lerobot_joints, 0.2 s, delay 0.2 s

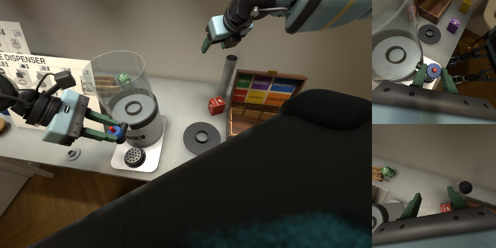R joints 148 66 -119 118 -107 67 62, 536 -351 280, 58 -6 -81, -12 -99 -1, 65. L joints 118 40 -98 109 -57 56 -51, 420 42 215, -21 -60 -77, -94 33 0, 35. Torso joints 444. Base. Camera 154 -34 544, 49 -27 -83, -48 -88 0
{"right_j1.pos": 147.6, "right_j2.pos": 66.5, "right_j3.pos": -119.2, "right_j4.pos": 118.5, "right_j5.pos": -107.2, "right_j6.pos": 67.5, "right_j7.pos": 61.9, "right_grip.pos": 59, "left_j1.pos": 118.2, "left_j2.pos": 39.6, "left_j3.pos": -98.0, "left_j4.pos": 109.0, "left_j5.pos": -57.5, "left_j6.pos": 56.4, "left_j7.pos": -50.6, "left_grip.pos": 32, "t1.pos": 444.0, "forward.pos": 0.0, "left.pos": 0.0, "turn_left.pos": 0.0}

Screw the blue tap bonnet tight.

{"right_j1.pos": 147.7, "right_j2.pos": 66.5, "right_j3.pos": -119.2, "right_j4.pos": 118.5, "right_j5.pos": -107.2, "right_j6.pos": 67.5, "right_j7.pos": 61.9, "right_grip.pos": 59, "left_j1.pos": 119.7, "left_j2.pos": 41.0, "left_j3.pos": -99.6, "left_j4.pos": 112.5, "left_j5.pos": -61.1, "left_j6.pos": 51.7, "left_j7.pos": -42.4, "left_grip.pos": 41, "t1.pos": 444.0, "forward.pos": 0.0, "left.pos": 0.0, "turn_left.pos": 0.0}
